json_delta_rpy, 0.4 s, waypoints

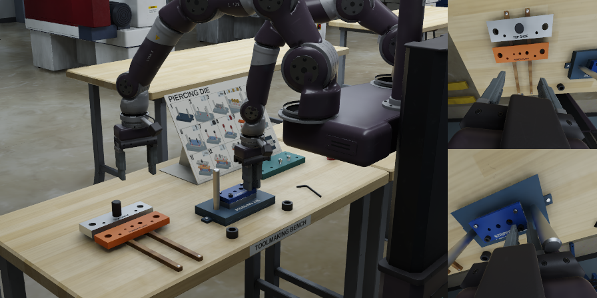R 373 14 69, 0 -1 -100, -19 -98 1, 20. L 451 359 186, 0 1 -100, -28 -96 -1, 70. Base. Camera -681 1221 736, 66 -68 -33, -72 -69 0

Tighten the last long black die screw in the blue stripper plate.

{"right": {"position": {"x": 4.8, "y": 1.2, "z": -1.1}, "rotation": {"roll": 0.7, "pitch": 0.2, "yaw": 55.0}}, "left": {"position": {"x": 1.8, "y": -0.1, "z": -0.9}, "rotation": {"roll": 0.0, "pitch": 0.1, "yaw": 0.0}}, "base": {"forward": 0.0, "left": 0.1, "turn_left": 0.0}}
